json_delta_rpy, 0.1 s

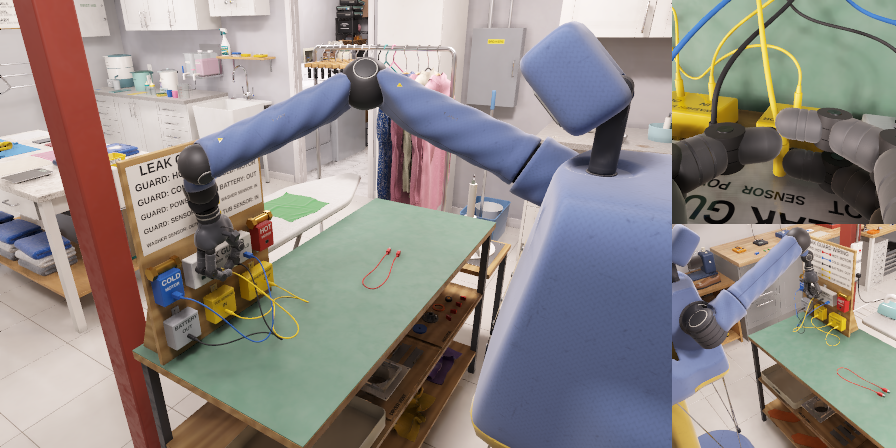R 883 77 213, 4 -19 -98, -3 98 -19, 0, tips 0 -13 159, 15 4 161, -15 10 161. Base. Camera -22 801 843, 54 -74 -40, -81 -58 -2

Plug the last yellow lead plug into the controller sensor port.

{"arm": {"position": {"x": 2.5, "y": 0.0, "z": 0.5}}}
